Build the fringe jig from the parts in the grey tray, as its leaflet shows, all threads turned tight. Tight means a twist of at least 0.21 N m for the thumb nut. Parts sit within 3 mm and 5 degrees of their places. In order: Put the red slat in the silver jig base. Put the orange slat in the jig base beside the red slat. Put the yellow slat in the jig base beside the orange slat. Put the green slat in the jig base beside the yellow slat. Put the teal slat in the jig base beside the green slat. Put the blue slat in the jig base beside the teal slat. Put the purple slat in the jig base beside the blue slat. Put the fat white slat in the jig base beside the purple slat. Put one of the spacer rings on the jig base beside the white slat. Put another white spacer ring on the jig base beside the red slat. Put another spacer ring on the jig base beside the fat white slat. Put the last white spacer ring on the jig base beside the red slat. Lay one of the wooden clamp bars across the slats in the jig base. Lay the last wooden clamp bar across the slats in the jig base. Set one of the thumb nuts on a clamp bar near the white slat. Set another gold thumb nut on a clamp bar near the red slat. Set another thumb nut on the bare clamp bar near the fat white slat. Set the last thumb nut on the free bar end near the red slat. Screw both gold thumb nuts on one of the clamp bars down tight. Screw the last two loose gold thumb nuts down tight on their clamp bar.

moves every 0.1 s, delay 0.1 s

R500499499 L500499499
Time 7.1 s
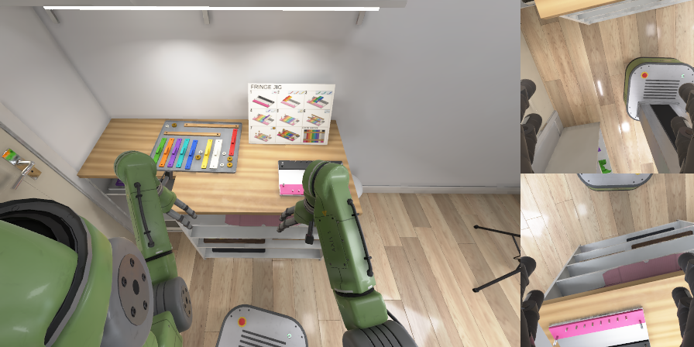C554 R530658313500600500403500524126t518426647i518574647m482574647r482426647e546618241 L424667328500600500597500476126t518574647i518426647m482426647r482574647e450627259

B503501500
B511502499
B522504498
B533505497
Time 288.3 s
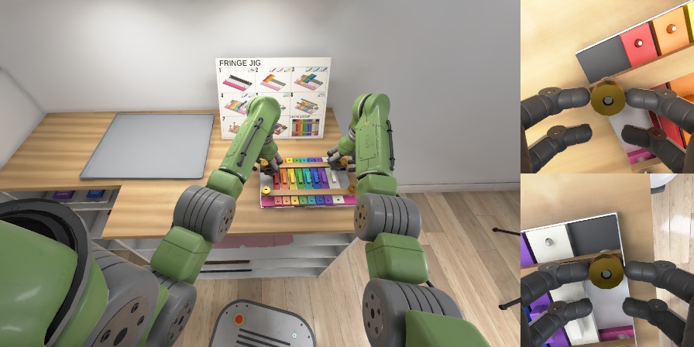C554 R571659371500600500599500487027t518478631i518522631m482521630r482478631e558604295 L498659369500600500592500461027t519522631i518478630m482479630r482521630e469603297

hold
hold
R500499498500501500500t500505500i500495500m500495500r500505500 L499499499500502500500t500495500i500505500m500505500r500495500
R499499498500503500500 L499499499500503500500
R499499498500504500500i500495500r500505500 L499499499500504500500t499500500i500505500
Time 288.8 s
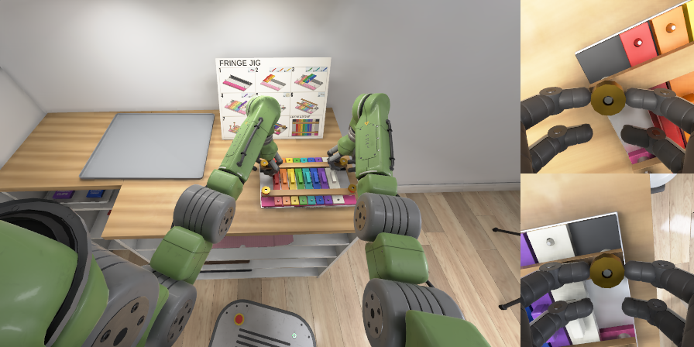C554 R571658371500600500599500485023t519481631i518520631m482518630r482481631e558604295 L498659369500600500591500459023t519520631i518480631m482482630r482518630e469603297

R499499499500506500500t500499499i500498499m500499500r500501500 L499499499500506500500t500500499i500502499m500501500r500499500
R498499499500510500500t500502498i500494497m500497498r500503498 L498500500500510500500t500497498i500506497m500503498r500497498
R497499499500514500500t500505496i500490495m500493496r500507496 L498500500500514500500t500493496i500509495m500507496r500493496
R496500500500524500500t500507496i500489494m500491495r500509495 L497499501500524500500t500496498i500505497m500503498r500497498
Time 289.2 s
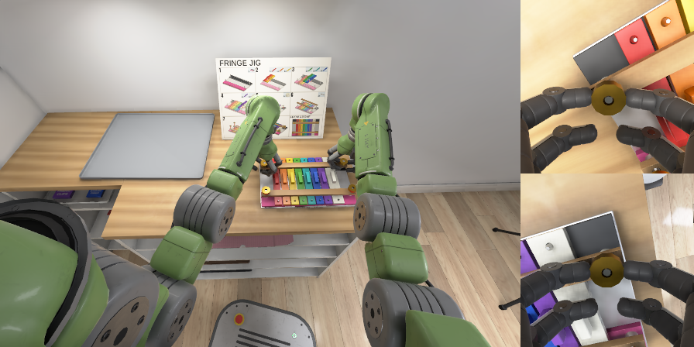C554 R570659371500600500595500468021t518481630i518519631m482513628r482487628e558604295 L498659370500600500582500443021t518519630i518482630m482487628r482513628e469603298

R495499501500534500500t500506497m500494497r500506497 L496499502500534500500i500504499
R493498503501545500500t500508498i500488495m500495499r500505499 L495499505500547500500t500498499m500498501r500502501
R493499504501553500500t500508497 L494499506500556500500t500498499i500504498
R494499506500556500500 L496499508500560500500i500505498
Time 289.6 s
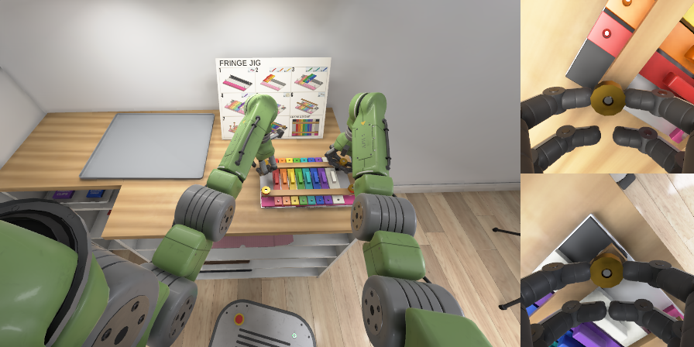C554 R567659373500600500555500416021t519482631i518519631m482507626r482492626e557606296 L496659372500600500527500404022t518520630i518481630m482486628r482514628e469605300

R496499507500557500500 L498499508500561500500t500496499m500501500r500499500
R498499507500557500500t500506497m500501500r500499500 L501499508500561500500t500496498i500507497m500502499r500498499
R499499507500557500500i500489496m500502501r500498501 L503499508500562500500t500495498m500503499r500497499
R501499507500558500500t500504498i500491496m500503501r500497501 L505499507500562500500i500509495m500504498r500496498
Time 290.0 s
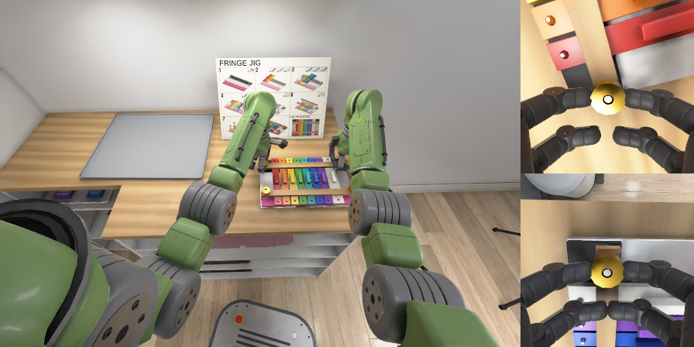C554 R567659376500600500477500403021t519482631i518519631m482508627r482492627e557606300 L496659376500600499443499418021t518519630i518482630m482488628r482512628e470607304

R503499507500558499500 L506499506500562499500t500494497i500510495m500504498
R505499506500557500500i500492496m500502501r500498501 L507499504500561499500
R506499505500557500500i500491496 L508499502501561500500t500491497i500512495m500504499r500496499
R507499503500557500500t500506498i500490496m500499500r500501500 L509499500501561500500i500513495
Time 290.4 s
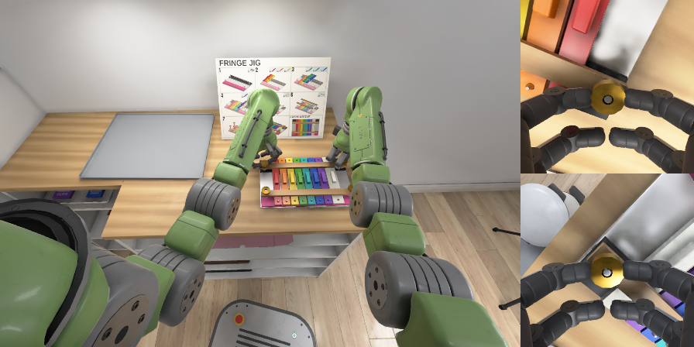C554 R569659379500600500418500442021t519482631i518519631m482510628r482490628e558603303 L499659378500600500402500480021t518518630i518482630m482492626r482509626e472609306

R508499501500557499500t500506497i500489495m500498499r500502499 L509499498500562500500
R508499500500557499500 L509499496500562500500
R508499498500558500500e503496503 L508499494500561500500t500494497i500512495m500500501r500500501e505516503
R508499496501558500500e505502500 L506500492500561500500i500510495m500498501r500502501e504512503
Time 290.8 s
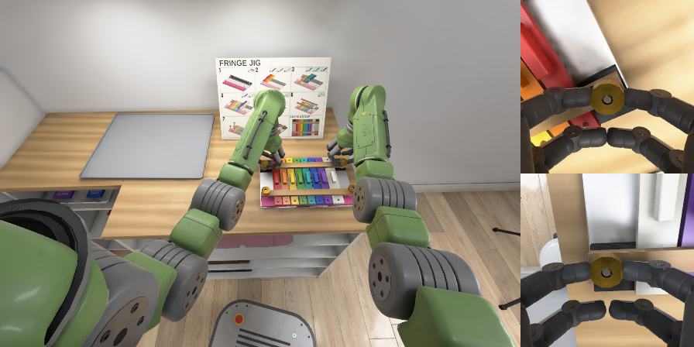C554 R572658380500600499402500520021t519481631i518518631m482508627r482491627e559602304 L503659377500600500422500563020t518518631i518482631m482493626r482507626e474613307

R508499494501557500500e503502499 L505500491500561500500t500495498i500509497m500497502r500503502e503513499
R507499493500557500500e503498499 L503500490500561500500t500496499i500508497m500497502e502512498
R505500492500557500500 L501500489500561500500i499507497m500497501r500503501
R504499491500558500500i500491496m500501501r500499501 L499500489500562500500m500498501r500502501
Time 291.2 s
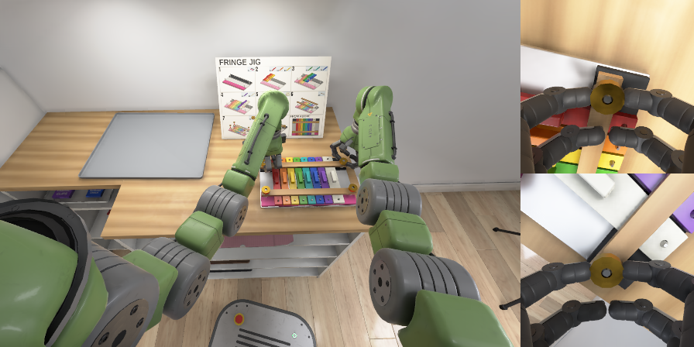C554 R575658378500600500448500585021t519481631i518518631m482508627r482491627e561603302 L505658373500600500499500600021t518519631i518481631m482490628r482510628e475618305

R502499490500558500500 L497500490499562500500t500496498e498504495
R500499490500557500500t500505498 L494500491499561500500t500495498i499508497r500499500e496503495
R498500490500557500500r500499500 L493500493500557500500t500494497i499510496m500502499r500498499
R496500490500557500500m500501500 L495500495500537500500i499511495m500503498r500497498
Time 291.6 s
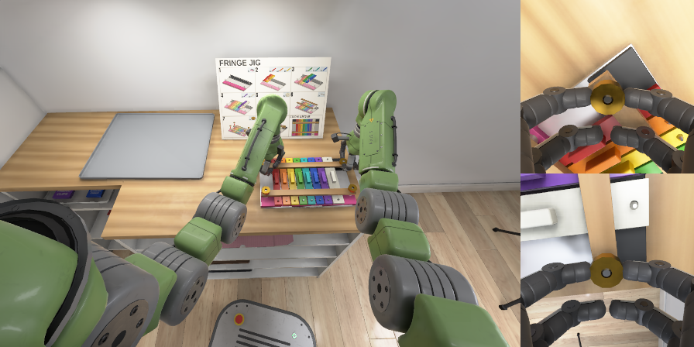C554 R575658374500600500537500593021t519481631i518518631m482509628r482490628e561609299 L503659370500600501580500560021t518518631i518482631m482490628r482510628e473620303

R495499491499553500500i500492496r500499500 Lt500493497i499511495
R496499494499534500500 Li499511495
R498499497500514500500i500491496 Li499511495
Rt500506497i500490495m500499499r500501499 L499499499500500500500t500494497i499511495
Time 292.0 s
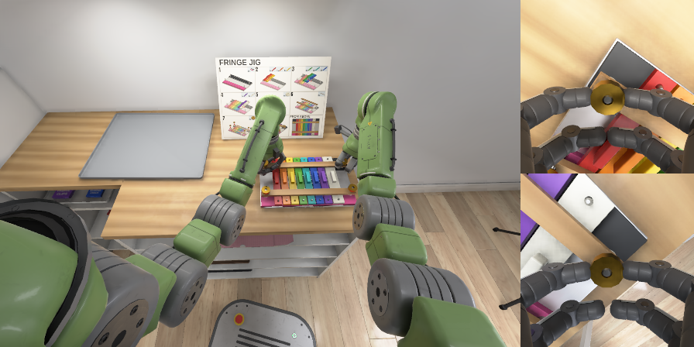C554 R574658372500600500571500570021t519481631i518519631m482510628r482490628e560611298 L503659370499600500583500556021t519518631i518482631m482492627r482508627e473621302

Ri500489495
Rt500505498i500492497 Lt500496498i499508497
R500499499500498500500t500502499i500497499m500500501r500500501 L499500500500499500500t500498499i500503499
R500499499500495500500t500499500i500501500m500501501r500499501 L500500500500495499500t500501500i500499500m500499500r500501500
R501500501500484500500t500498500i500501500m500502501r500498501 L501499501500484499500t500501500i500499500m500498500r500502500
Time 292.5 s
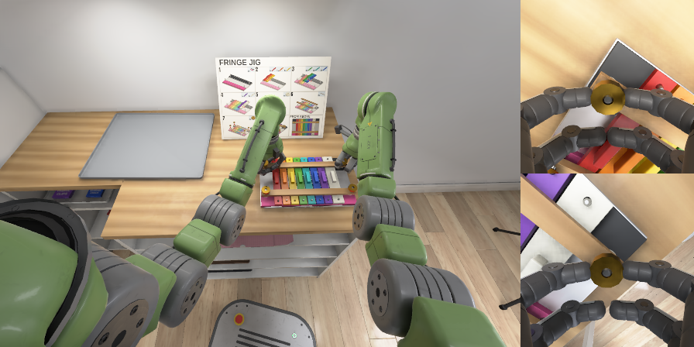C554 R575658372500600500570500572022t519481631i518519631m482509627r482490627e560611298 L503659370499600500582500557022t519519631i518481631m482492627r482508627e473621303

R502500503500471500500t500498500i500502500m500503500r500497500 L502500502500471500500t500502500i500498500m500497500r500503500
R503499505500457500500t500497500i500502500m500504500r500496500 L504500505500457500500t500502500i500498500m500497500r500503500
R503498506500447500500t500496500i500504500m500505500r500495500 L504499506500446500500t500504500i500495500m500493501r500507501
R501498507501442500500i500504499 L503498507500441500500i500496499m500491502r500509502
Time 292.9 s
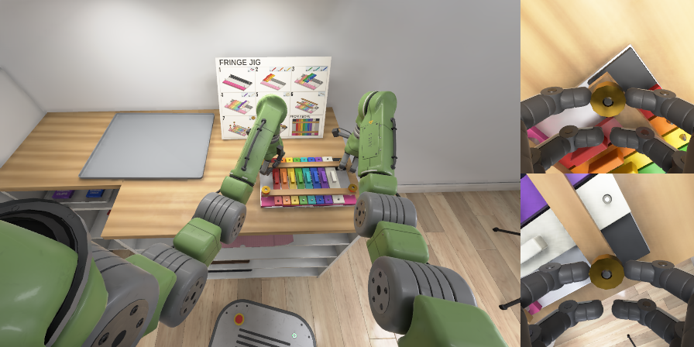C554 R576658374500600499529501596028t519478631i518522631m482512628r482487628e561608300 L504659371500600500547500588027t519522631i518478631m482489627r482511627e474617304

R499499508501441500500t500499500i500501500m500505501r500495501 L501498508500440500500t500500499m500492503r500508503
R497498508501441500500t500501500i500498500m500505502r500495502 L499499508500440500500i500501500m500494503r500506503
R495499506500441500500t500502500m500505502 L497499508501440500500t500498500i500503500
R493498505500440500500m500504502r500497502 L494499507501440500500
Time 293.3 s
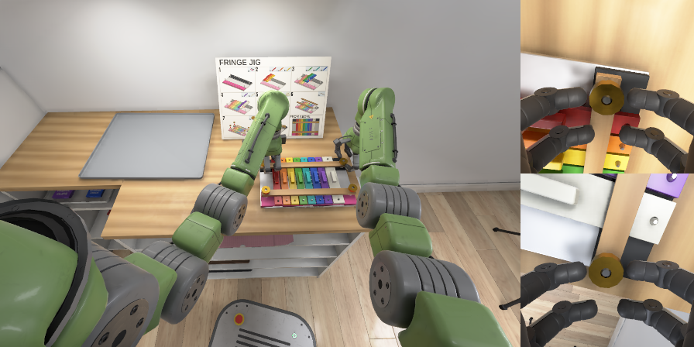C554 R575658378500600500448500585030t519477631i518523631m482518629r482482629e561603302 L504659375499600499463501593031t519523630i518476631m482480630r482520630e474612306

R492499504500440500500r500498501 L493499506501440500500
R491498503501441500500t500501500 L491499504500440500500m500499500
R491499500501441500500 L491499502500440500500
R491499498500441500500 L490499500500440500500
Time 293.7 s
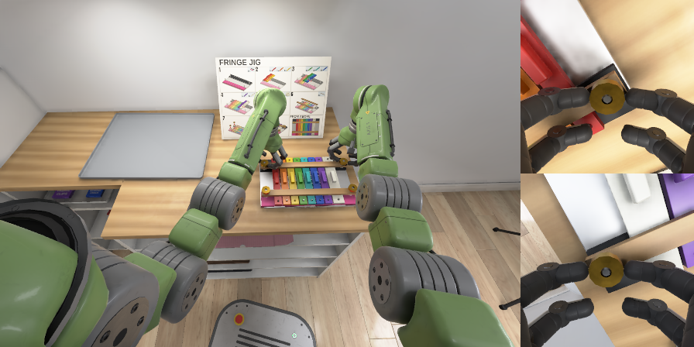C554 R572658380500600500401500517028t519478631i518522631m482521630r482479630e559600303 L501659378500600500406500533028t519522631i518478631m482479631r482521630e473607307

R491499497500441500500r500499500 L490499498501439500500
R491499494500441500500 L491499496501440500500
R491500492500441500500i500500499 L491500494500440500500
R493499491500440500500 L492499493500440499500
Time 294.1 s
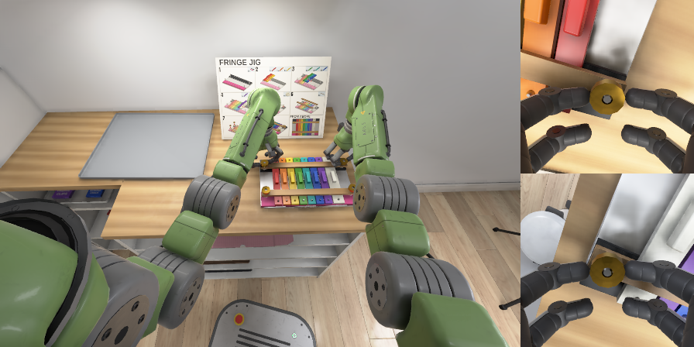C554 R568658379500600500422500437027t519478631i518522631m482521630r482479630e557600302 L498659377500600500414500449028t519522631i518478631m482478631r482521630e471604304

R496499491500440500500e498501497 L494499492500440500500e496496494
R498499490500441500500 L496499490500440500500
R499499489500441500500 L498499490500439500500
R501500489500441500500e500501496 L500499490500439500500e499496493
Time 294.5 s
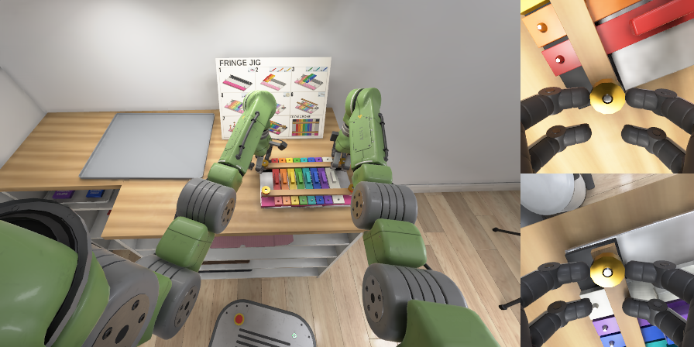C554 R567659375500600500496500400027t519478631i518522630m482521630r482478630e556602298 L496659374500600500483500402028t519522631i518478631m482478631r482521630e469602301

R503499490500440501500 L502499490500440500500
R505499491500440501500e502499497 L504500490500440500500e501500495
R506499492500440500500 L505500491500440500500
R507499494500441500500 L507499493500440500500e503501498
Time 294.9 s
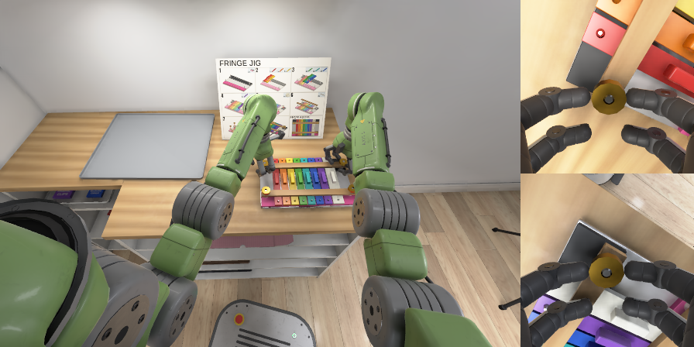C554 R569659372500600500579500439027t519478631i518522630m482521630r482478630e557602295 L497659370500600500571500430028t519522631i518478631m482478631r482521630e469602298

R508499495500441500500e502495500 L507499495500443500500e504502500
R509499497500441500500 L505500497500463500500
R508499499500444500500 L502499498500485500500
R505499500500464500500 L500499499
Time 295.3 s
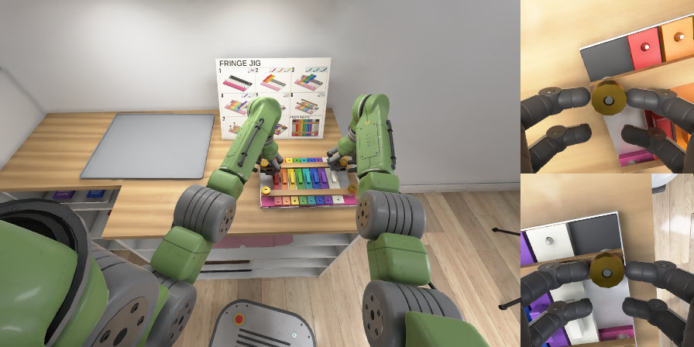C554 R572659371500600500600500508027t519478631i518522630m482521630r482478630e559599295 L499659369500600500597500477028t519522631i518478631m482478631r482521630e470602297

R502499499500486500500
hold
hold
R499499499500502500500t500503499i500498500m500497500r500502500 L500499499500502500500t500497500i500503500m500503500r500497500
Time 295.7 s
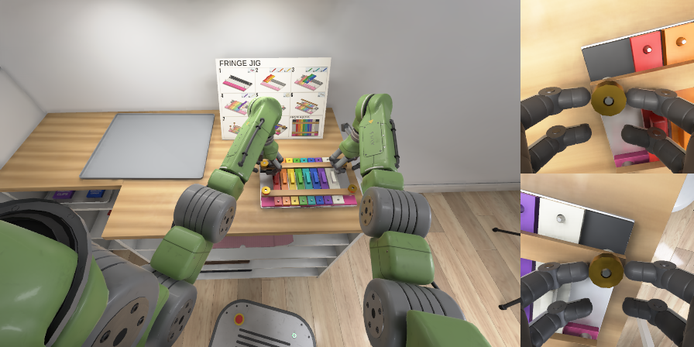C554 R573659371500600500595500530027t519478631i518522630m482521630r482478630e559599295 L499659369500600500597500477028t519522631i518478631m482478631r482521630e470602297

R499499499500503500500t500505499i500495500m500495500r500505500 L499499499500503500500t500494500i500505500m500505500r500495500
R499499499501504500500t500505500 L499499499500505500500i500505500
R499499498501506500500t500499500i500501500m500496500r500505500 L498499499500506500500t500501499i500501500m500505500r500496500
R498499498500510500500t500500499i500498499m500499499r500501499 L498500499500509500500t500499498i500504498m500502499r500498499
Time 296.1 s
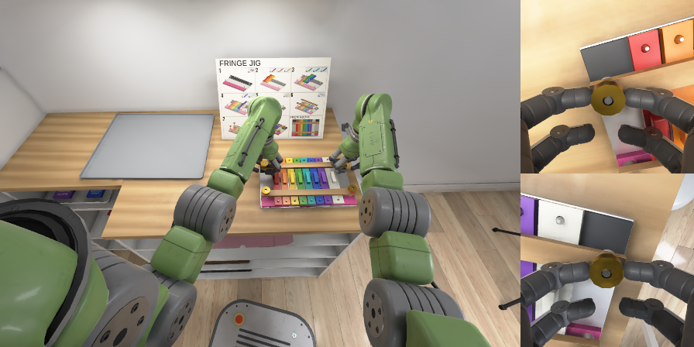C554 R572659371500600500597500524023t519481631i518520631m482516630r482483630e559599294 L499659369500600500596500471023t519519632i518481631m482483631r482516630e470602298

R497499499500515500500t500503498i500494497m500496498r500504498 L497500500500514500500t500496497i500508496m500505497r500495497
R496499499500524500500t500506497i500489496m500492496r500507496e499500503 L496499501500524500500t500492496i500511494m500508495r500492495
R494499499500534500500t500507497i500489495m500492496r500508496e498500501 L495499502500534500500i500510495m500507496
R492499500500546500500t500508497i500489495m500493497r500507497 L495499503500545500500t500491496i500511495m500506497r500494497
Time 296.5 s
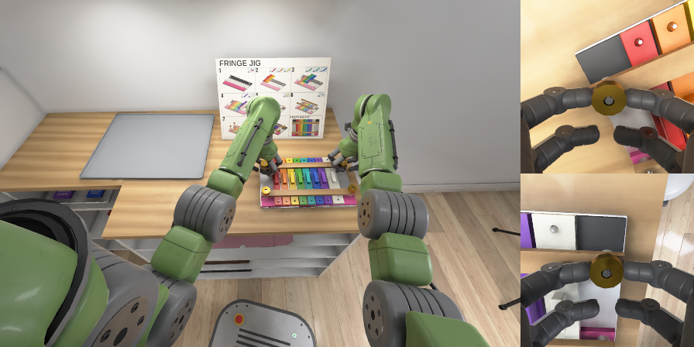C554 R571659371500600500600500498021t519481630i518518630m482511628r482488628e558599294 L498659370500600500585500448021t519519630i518482630m482489627r482511627e469604298

R491499501500556500500i500489496 L494498505500552500500t500492497m500503499r500497499
R492499503500561500500i500488495 L495499506500556499500i500512495m500502500r500498500
R493499505500561500500r500501500 L496499507500557499500
R494500506500561500500 L498499508500557500500
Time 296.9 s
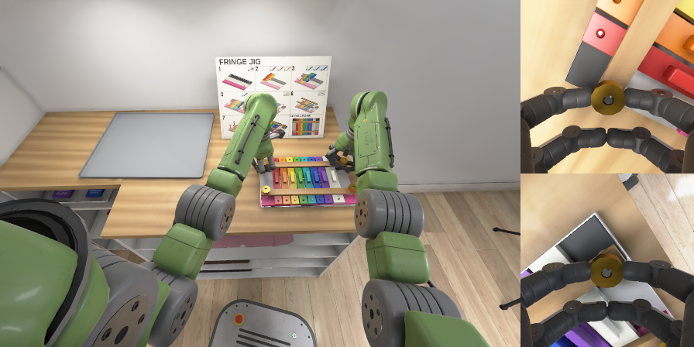C554 R568658372500600500569500428020t519482631i518518630m482507626r482492626e557601296 L496658372500600500528500404021t519519631i518482630m482493626r482507626e469606300

R496500507500561500500i500489496m500500501r500500501 L500499508501557500500i500511496m500500501r500500501
R498500508500562500500t500506497i500490496m500501501r500499501 L502499507501557500500t500494497i500510496m500498501r500501501
R500500508500562500500t500505497i500491496r500498501 L503499507500557500500t500495497i500509496m500497501r500502501
R502500508500561499500t500504498i500492497m500502501r500498501 L505500506500557500500t500495498i500508496m500497501r500503501
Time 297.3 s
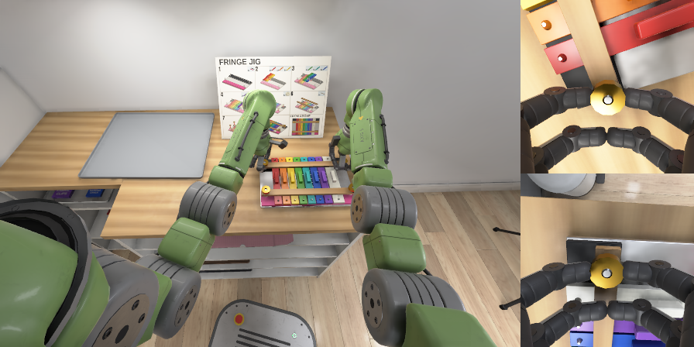C554 R567658376500600500477500403021t519482630i518518631m482507627r482492627e557602300 L497658376500600500441500420021t519519631i518482631m482491627r482508627e470608304

R504499507500561500500m500502501r500498501 L506500504500556500500t500496498m500497501
R506499506500562500500i500493497m500502501r500498501 L507499503500556500500i500507497r500502501
R507499505500562500500i500492497 L508499501500557500500t500495497i500509496m500501500r500500501
R508499503500561499500r500499500 L508500499500557500500t500494497i500510495m500502499r500498499
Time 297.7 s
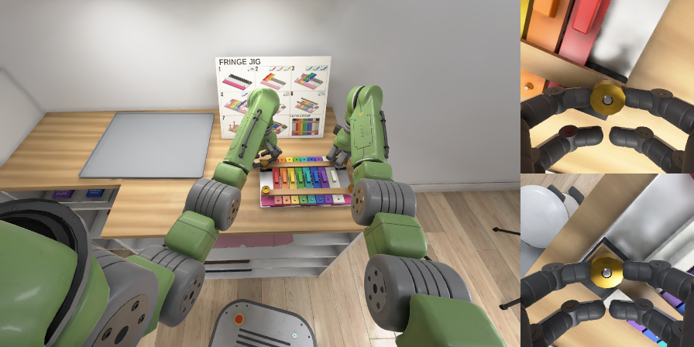C554 R569658379500600499416500446021t519482630i518519631m482509628r482490628e558601303 L499658378500600500403500477021t519519631i518481631m482489628r482510628e472609307

R509499500501560499500t500505498i500491496m500499500r500501500e502496504 L508499498500557500500t500493497i500511495m500503499e505512505
R509499499501556500500t500506497i500490495m500498499r500502499 L508499496500557500500
R507500497501551500500i500489495r500503499 L507499495500557499500
R506499496500541500500m500498499 L506499493500557499500
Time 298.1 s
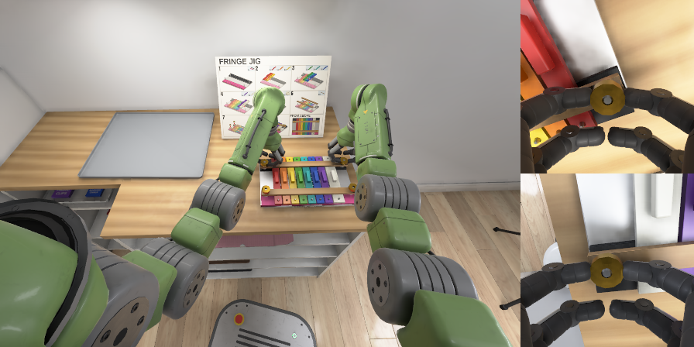C554 R573657380500600500406500533021t519482630i518518630m482508627r482491627e560601303 L503658377500600500423500564021t519518631i518481631m482492627r482508627e474613307

R504499496500530500500i500490496 L504499492500556500500
R502499497500517500500t500506498 L503500491500553500500t500494497m500499500
L501499492500549500500i500510495r500501500
Ri500491496m500501500r500499500 L500499493500541500500t500495498r500501501
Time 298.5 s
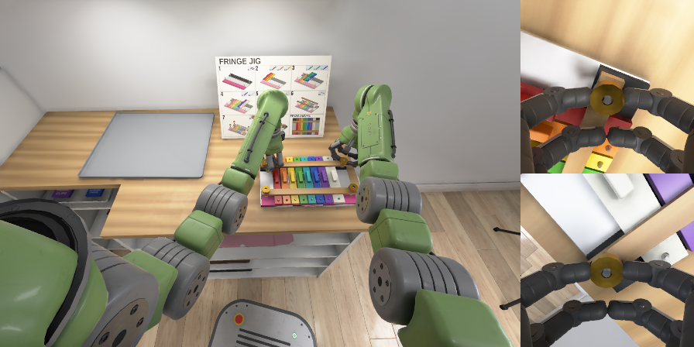C554 R574657379500600500419500558021t519482631i518518630m482507627r482492627e560602303 L505658374500600500480500598021t519518631i518481631m482491627r482508627e475616306

Rt500505498m500502501r500498501 L499499494500530500500
Rt500504498i500492497 L499499496500517500500
Ri500493497m500502501r500498501
Li500509496m500499501
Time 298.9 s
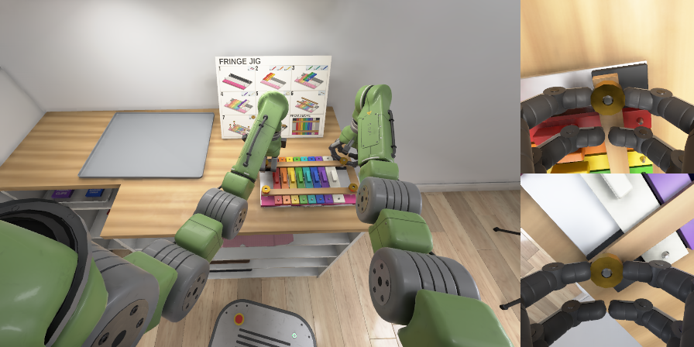C554 R574657379500600500419500558021t519481631i518518631m482509627r482490628e560602303 L505658372500600500517500599021t519519631i518481631m482491627r482509628e475618305

hold
Rt500505498i500491496m500499500
Rr500501500
Rm500498499r500502499
Rt500506497 L499499499
Rt500506498i500490496
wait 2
R499499499500499500500t500503499i500495498 L499499499500499500500t500498499i500505498
R499500499500495500500t500500499i500499500 L499499499500495500500t500499500i500501500
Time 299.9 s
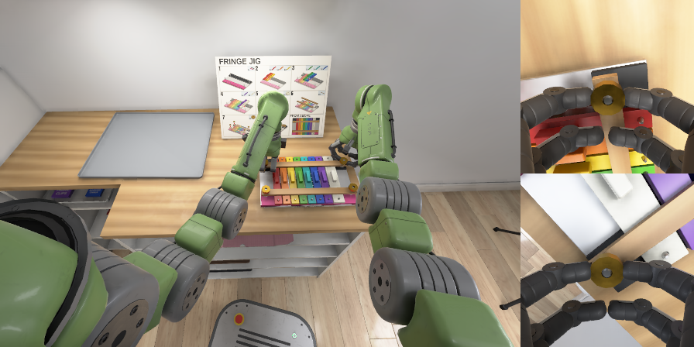C554 R574657379500600500418500558021t519482631i518519631m482508627r482491627e560601303 L505658373500600500516500599021t519519631i518481631m482490628r482509628e475618305

R498500500500484500500t500499500i500501500m500501500r500499500 L499499501500484500500t500501500i500499500m500499500r500501500
R496500500500473500500t500498500i500502500m500502500r500498500 L499500503500471500500t500501500i500498500m500498500r500502500
R495499500500468500500t500498500i500502500m500503500r500497500 L498499506500457500500t500502499i500497499m500497500r500503500e500494506
R494499500500467500500t500497499i500502499m500504500r500496500 L498499507500446500500t500503499i500497499m500496500r500504500e500493507
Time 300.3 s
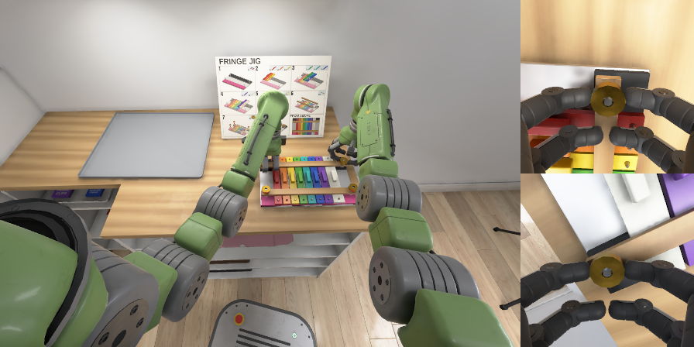C554 R572658380500600500403500523027t519479631i518522631m482510627r482489627e560600303 L504658375500600500468500595027t519521631i518479631m482488628r482511628e475616306

R494498499501467500500t500496500i500504500m500510502r500491502e498498501 L495499507500441500500t500503499i500496499m500492501r500509501
R495499498501470500500t500498500i500503500m500510503r500491503e498502502 L494499506501444500500t500501500i500497500m500492502r500509502
R497500498500481500500t500501500i500501500m500508503 L495499502501464500500t500499500i500499500r500507502
R498498499500492500500i500498500m500505502r500496502 L498499500500486500500i500502500m500496502r500504502
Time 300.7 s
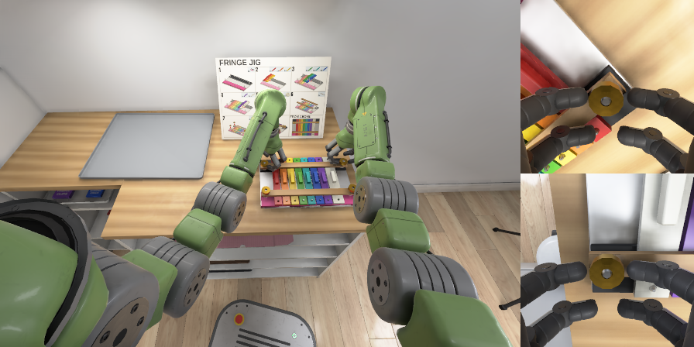C554 R571659380500600500401500488031t519477631i518524631m482519630r482481630e559601303 L502659377500600500418500557031t519523631i518476630m482480630r482520629e474614307

hold
Rr500498501 L500499499500500500500
R500499498i500499500r500499500
hold
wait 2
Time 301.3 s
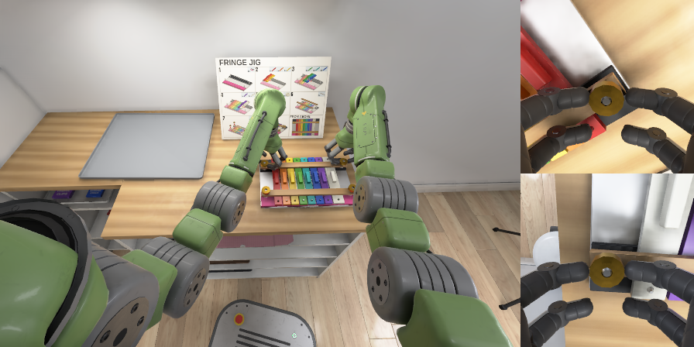C554 R571659380500600500401500488028t519478630i518522631m482521630r482479630e559601303 L502659377500600500418500557028t519522631i518478630m482479631r482521630e474614307

R500499497
hold
R500499498
hold
hold
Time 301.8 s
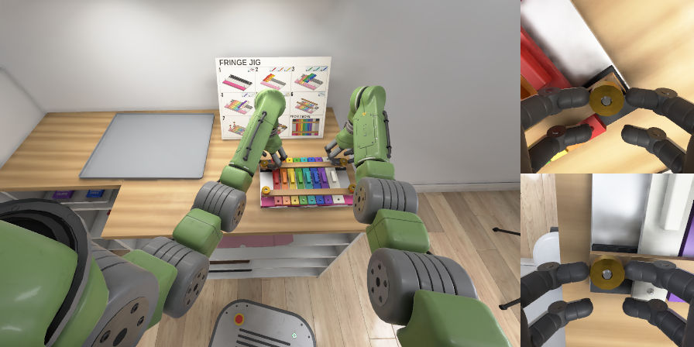C554 R571659380500600500401500488028t519478630i518522631m482521630r482479630e559602303 L502659377500600500418500557028t519522631i518478630m482479631r482521630e474614307

hold
R499499498500501500500t500505500i500495500m500495500r500505500 L500499498500501500500t499494500i500505500m500505500r500495500
R499499499500502500500 L501499498500502500500
R500499499500502500500i500495500 Lm500505500
Rt500498500i500500499m500495500r500505500 Lt500501499i500499500m500505500r500495500
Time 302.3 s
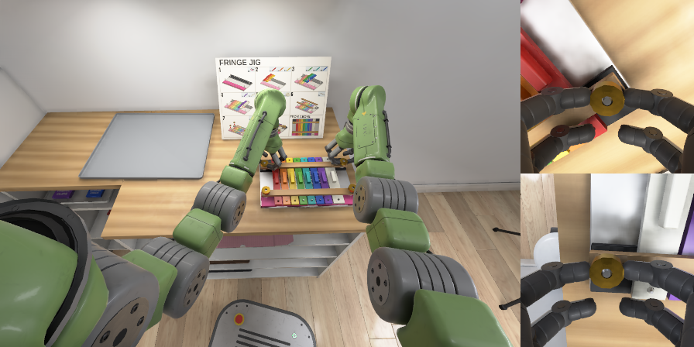C554 R571659380500600500401500490023t519481631i518520631m482517630r482483630e559601303 L503659377500600500419500558023t518519632i518480631m482483631r482517630e474614307

Ri500500499m500495500r500505500 Lm500505500r500495500
Rr500505500 Lm500505500r500495500
Rm500495500r500505500 Lm500505500r500495500
R500499498500501500500m500495500r500505500 L500499499500501500500m500505500r500495500
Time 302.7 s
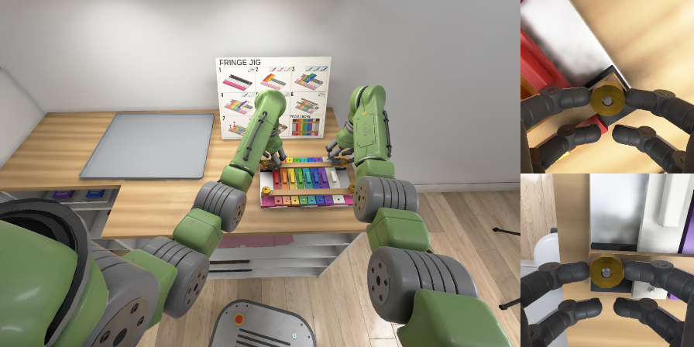C554 R571659380500600500400500490025t519479631i518520631m482511630r482489630e559601303 L503659377500600499419500558026t518521631i518479631m482489631r482511630e474614307

R500499498500504500500m500495500r500505500 L500499499500504500500m500505500r500495500
R501499498500508500500m500495500r500505500 L501499498501507500500m500505500r500495500
R502499498500513500500m500495500r500505500 L501499497501511500500t500498500i500501500m500501500r500499500
R503499498500517500500t500510496i500489495m500491494r500509494 L501499497500515500500t500490496i500513494m500510493r500490493
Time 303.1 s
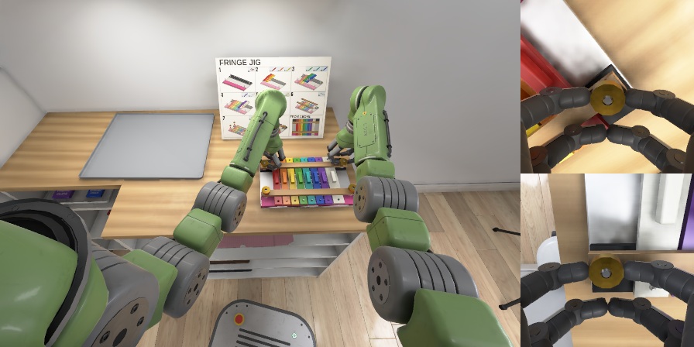C554 R571659380500600500400500501025t519479631i518520631m482507631r482493631e559601303 L503659376500600500425500566025t518520631i518479631m482493631r482507631e474615307

R503498498500519500500t500517491i500478487m500482485r500518485 L502499497500517500500t500483491i500523486m500520484r500481484
R503498498500520500500t500522487i500471480m500475477r500525477 L502499497500517500500t500479487i500528481m500525478r500475478
R502498498501520500500t500520488i500472481m500476479r500524479 L502499497500517500500m500524480r500476481
R502498498501520500500t499520488i500471481m500475480r500525480 L502498496500517499500t501480488i500528482m500525480r500475481
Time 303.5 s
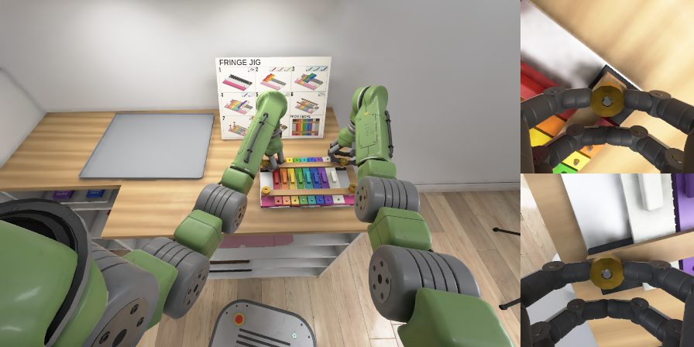C554 R573659379500600500405500532019t520482630i518518629m482505628r482495629e560602303 L504659375499600500445500584019t518517629i518482629m482495629r482505628e474615306

R502497497500519500500 L502498496500517499500
R502498497500519500500 L502498496500517500500
R502498497500520500500 L501498496500517500500t499480488r500475480
R502498497500520500500 L501498496500517500500
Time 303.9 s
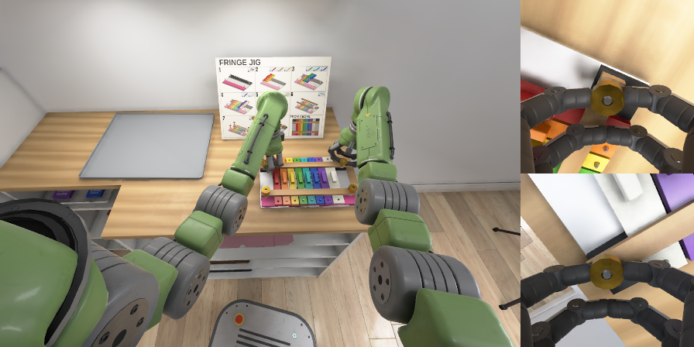C554 R574659379500600500416500554019t517482630i518518630m482505629r482495629e560603302 L504659375500600500465500594019t520517630i518482629m482495629r482505629e475616306

R502498497500519500500 L501499496500517500500
R502498497500519500500 L501499496500516500500
R502498497500515500500 L500499496500512500500
R501498498500509500500 L500499497500508500500
